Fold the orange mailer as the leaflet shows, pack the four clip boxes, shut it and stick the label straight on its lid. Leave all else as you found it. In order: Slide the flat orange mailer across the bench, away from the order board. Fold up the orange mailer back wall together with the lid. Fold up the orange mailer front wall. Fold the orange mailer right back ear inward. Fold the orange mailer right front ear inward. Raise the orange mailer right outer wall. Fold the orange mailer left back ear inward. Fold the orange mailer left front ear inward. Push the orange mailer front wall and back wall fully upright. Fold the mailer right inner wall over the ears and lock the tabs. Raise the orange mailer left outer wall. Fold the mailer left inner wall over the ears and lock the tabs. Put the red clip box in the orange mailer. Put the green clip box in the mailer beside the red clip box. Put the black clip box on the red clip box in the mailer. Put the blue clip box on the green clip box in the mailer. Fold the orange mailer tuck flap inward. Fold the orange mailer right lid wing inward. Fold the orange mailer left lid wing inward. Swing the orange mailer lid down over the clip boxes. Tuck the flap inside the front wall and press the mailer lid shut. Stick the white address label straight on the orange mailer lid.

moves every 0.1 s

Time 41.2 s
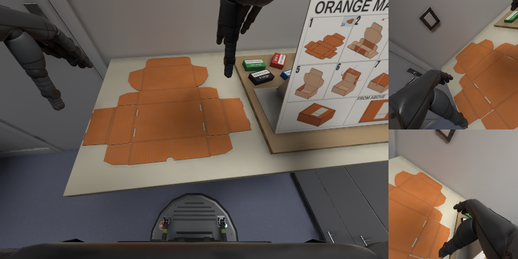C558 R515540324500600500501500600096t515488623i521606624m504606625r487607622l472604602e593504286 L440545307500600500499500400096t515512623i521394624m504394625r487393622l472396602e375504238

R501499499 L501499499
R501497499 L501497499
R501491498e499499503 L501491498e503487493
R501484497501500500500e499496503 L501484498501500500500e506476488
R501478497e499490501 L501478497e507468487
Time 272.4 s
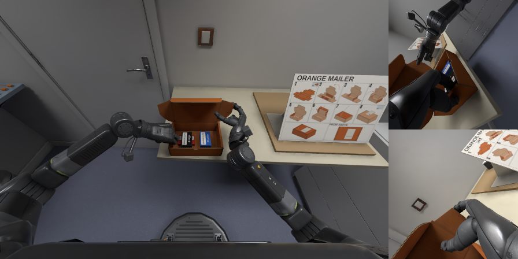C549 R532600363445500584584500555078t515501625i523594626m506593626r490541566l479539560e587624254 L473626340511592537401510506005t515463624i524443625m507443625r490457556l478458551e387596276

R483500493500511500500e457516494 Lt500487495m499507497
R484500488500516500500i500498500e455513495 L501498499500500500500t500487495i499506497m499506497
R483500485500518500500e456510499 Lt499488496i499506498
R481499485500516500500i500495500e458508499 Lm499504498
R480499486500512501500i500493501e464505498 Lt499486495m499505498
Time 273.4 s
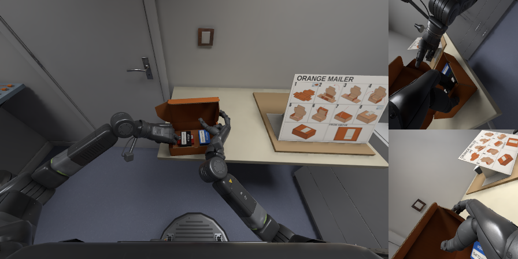C549 R517600352458500591591500542078t515501625i524593626m506594626r490541566l479539560e565631249 L473627340511592537401510505005t515464624i523443625m506444625r490457556l478458551e387596277

R492499497500480500500
R495499499500483500500m500499499
Ri500496500
R500499500501497500500
Ri500497500
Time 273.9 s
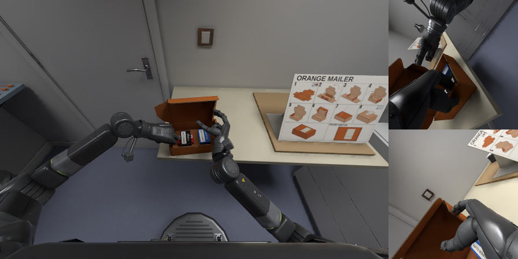C549 R514600351439500579579500561077t515501625i524592625m506593625r490541566l479539560e576629249 L473626340511592537401510505005t516464624i523443625m506444625r490457556l478458551e387596276

Rm500500501
R503500498500499500500t500502500i500498500m500496501 Lt499492497i500504498m500503498
R514500494500496500500t500507500i500499500m500490501 Lt500498500i500501500m500501500
R526499489500493500500t500511500m500492500 Lt500501500i500499500m500499500
R534499483499493500500t500510500i500501500m500502500e543486477 Lt500501500m500499500
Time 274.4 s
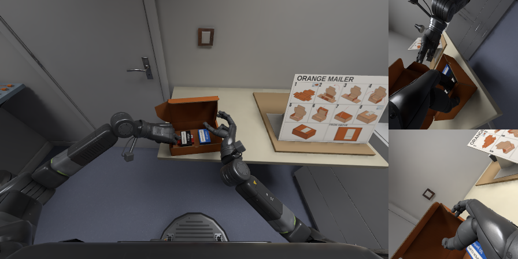C549 R519600349435500576576499565067t515507625i524591625m506587626r490541566l479539560e585627246 L473626340512592537401510505008t516465624i523442625m506443625r490457556l478458551e387596276

R534499480499493499500t500510500e539485471 Lt499502500i500498500m500498500
R521499484497489496500t500509500e541479485 Lt499502500i500497500m500497500
R505499492495486493500t500509500e544472508 L500497499500499500500t499506500i500494500m500492500r500501502l500501501
R496499499494485491500t500509500 L501487495500496501500t500511500i500489500m500487500r500502504
R493499501494484490500t500506498i499493500m500494499r500500499l500500499 L502476491499493501500t500515500i500485500m500484500r500501503l501502505
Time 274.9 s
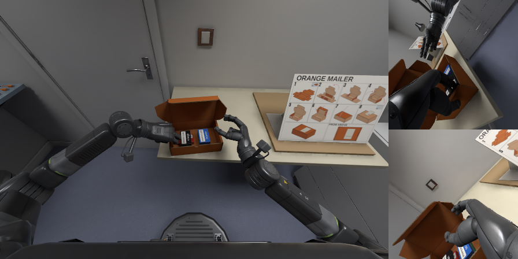C549 R526600342420513558558498581054t515523625i524592625m506592626r490541566l479539559e606615244 L473623339509592538400509502028t515474624i523432625m506432625r490459559l478459552e386595277

R492499500494484489500t500499500i500497500m500497500r500499500l501500500 L501467488498491501500t500517500i500482500m500483500r500501506l501501504
R492499500494484489500t500501500i500493500m500493500 L499463488497490501500t500518500i500482500m500483500
R491499500495484489500t500500501i500490500m500490500r500500501l500500501 L493456492493490501500t500518500i500483500m500483500r500501505l500500502
R491499500496485488500i500488500m500488500 L486451495488490502500t500512500r500500502
R492499500497485488500t500501500i500488500m500488500 L482448497485490502500r500500502l500500502
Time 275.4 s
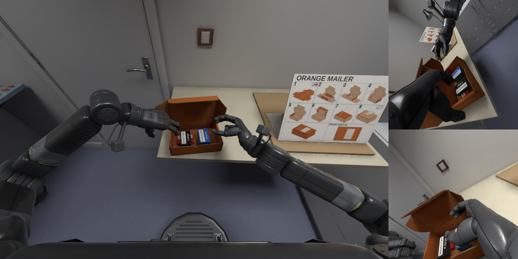C549 R521601341412532535536497593040t515524625i524579625m506579625r490540566l479539560e619597259 L470604334502596529401507485075t515498625i523408625m506408625r490460565l478461557e384588282

R492499500497484488500t500505499i500498500m500498500 L481447497484489502500
R493499499498484488500t501521494i499492498m500492497r500500497l500500498 L482448497484489501500l500500502
R494498498498485488500t500499500i500497500m500497500r500500499l501500500 L482448497485490500500
R496497497499485488500t500501500i500496500m500496500l501500500 L482449497485489499500
R497497497500485488500t501508498i500492499m500493499r500500498l500501498 L482451497485488499500l501500501
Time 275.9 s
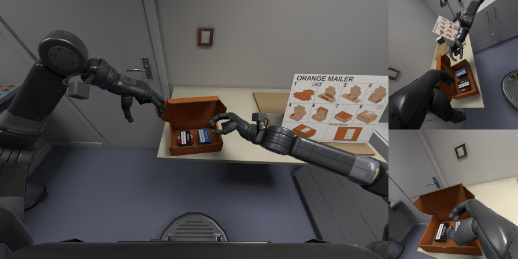C549 R518601340415552508508496600025t515531623i523570625m506570625r490540565l479539559e624579270 L460577332498600501406498465078t515500625i523407625m506407625r490460566l478461559e385572291

R498497497501485488500t500496501i501500500m500500501r500500501l500500501 L482455499486488498500
R498496496501484487500t499491502i500501501m500501501l500500501 L482458501487487497500
R499496495502484487500t499488502 L483463503488486496500
R500496495503485488500 L483468504490486496500
R501496494503485488500 L484473505491485495500
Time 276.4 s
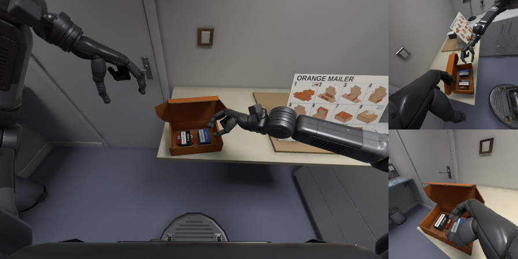C549 R518601337431571487477495597029t515525624i523569626m506569625r490540566l479539560e624565277 L451555332508597477419493442078t515500625i523407625m506407625r490460566l479461560e385561295

R503495493504484488500e499481508 L484477507492484494500
R504495492505484488500e498484507 L485481509493484494500e493490494
R505496492505485489500e498489505 L486485510494483494500
R506496492506485489500 L487488511496483494500
R507496493507485489500 L488492512497483494500
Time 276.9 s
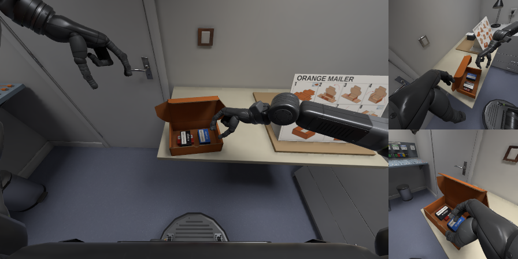C549 R521600333450584478452494588029t515525624i523569626m506569625r490540566l479539560e624558281 L444547337525593472437493423078t515500625i523407625m506407625r490460566l479461560e382557292

R507496494508485490500 L489495513498483494500
R506498494507486491500 L490498513499484494500
R504499496504491494500 L494499508500490496500
R501499498
hold
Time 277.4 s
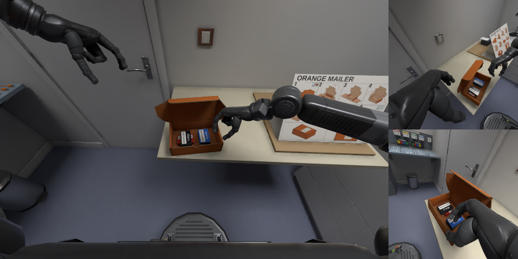C549 R524599331466591478436494576029t515525624i523569626m506569625r490540566l479539560e623556282 L441546343538589476454496411078t515500625i523407625m506407625r490460566l479461560e380557289

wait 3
L500499498
hold
L500499498
hold
hold
R503500497504494497500 L496502505500492498500
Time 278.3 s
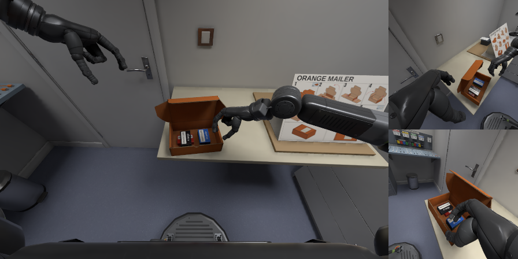C549 R524599331466592478435494576029t515525624i523569626m506569625r490540566l479539560e623556282 L441546343538589477454496411078t515500625i523407625m506407625r490460566l479461560e379558288

R505500496508488493500 L491505512500485495500
R505501497510485492500 L490506515501482494500
R503502498510485492500 L491507515502482494500
R503503499510485493500 L493509515503482494500
R504503501511485493500 L495510515503482494500
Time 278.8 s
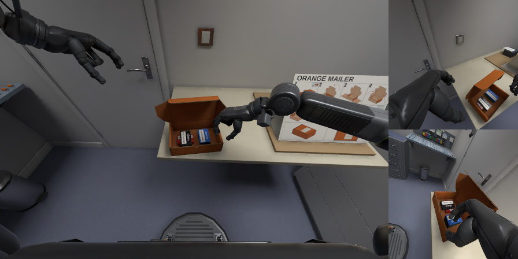C549 R527601331482598487418493557029t515525624i523569626m506569625r490540566l479539560e622556283 L437549351551585491482501402078t515500625i523407625m506407625r490460566l479461560e375561282

R504505502511485494500 L496511514502482494500
R503506502511485495500e498499503 L497512512502482494500
R502508503511485496500 L499513510503482493500
R502509505512485496500 L500514509503482492500
R502510506512485497500 L502515507504483492500
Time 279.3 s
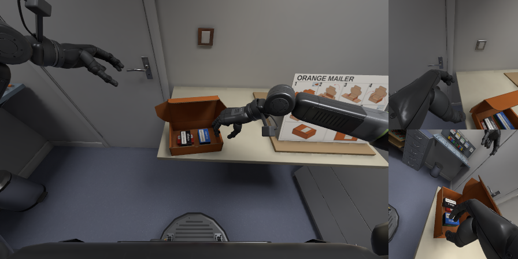C549 R528605334493600504405492531029t515525624i523569626m506569625r490540566l479539560e621556285 L436556359561578513515505401078t515500625i523407625m506407625r490460566l479461560e372565275

R502510506513485497500 L504517505504484492500
R502510506513485498500 L506518503504484491500
R502510507513485499500 L507519501504484490500
R502511507512485500500 L509521499505485489500
R502511507512486501500 L511521497506486489500
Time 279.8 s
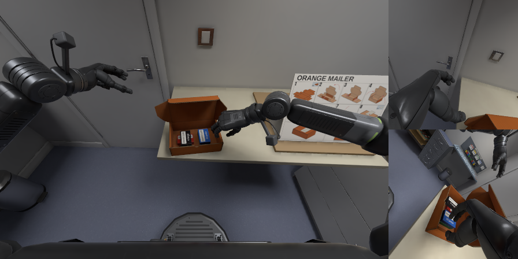C549 R529611339491596527400491499029t515525624i523569626m506569625r490540566l479539560e620560285 L440567361566563540546508411078t515500625i523407625m506407625r490460566l479461560e370571268

R502512507511487501500 L513523495506486489500e502517491
R502514508510489501500 L515524493507487488500
R501519509506493501500 L516524492507487488500
R500524509 L517525490508487488500
R499525510e493511506 L519525489509488488500
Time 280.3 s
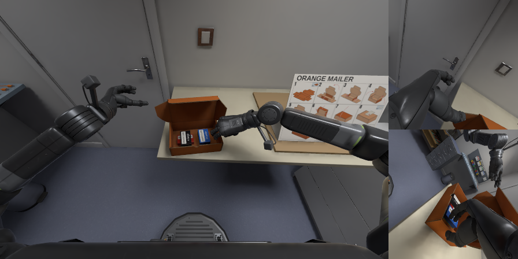C549 R529621344486592536402490485029t515525624i523569626m506569625r490540566l479539560e619566285 L448580358566543562566506425079t515500625i523407625m506407625r490460566l479461560e374586264

R499523509e493509506 L519526488509489488500
R499515505e495506504 L519526487510488488500
R500505501e499501501 L519526488510488489500
L520526487511488489500
L520526487511488490500
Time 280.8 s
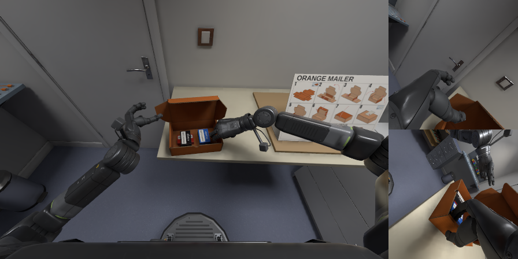C549 R529627346486592536402491485029t515525624i523569626m506569625r490540566l479539560e617569287 L457592353559519579580502440079t515500625i523407625m506407625r490460566l479461560e392613255

L519525488512488491500e548538473
L519523489511489492500e545530475
L512514493507493495500e529517484
L504505497503497498500e512506494
hold
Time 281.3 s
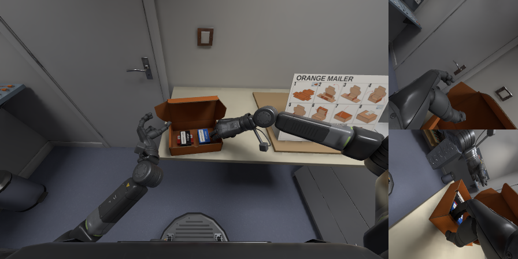C549 R529627346486592536402490485029t515525624i523569626m506569625r490540566l479539560e617569287 L463600349547501588588500453079t515500625i523407625m506407625r490460566l479461560e409625245

hold
hold
hold
R500499500 L499498501
R499499501
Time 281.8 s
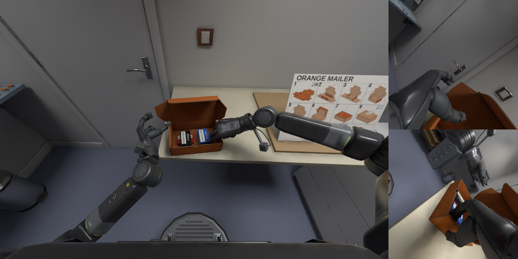C549 R529627346486592536402491485029t515525624i523569626m506569625r490540566l479539560e617569287 L463600349547501588588500453079t515500625i523407625m506407625r490460566l479461560e409625245

hold
R499499500
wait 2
Rt500505500i500493500m500494500
Rt500511500i500488500m500489500
Rt500512500i500493500m500489500
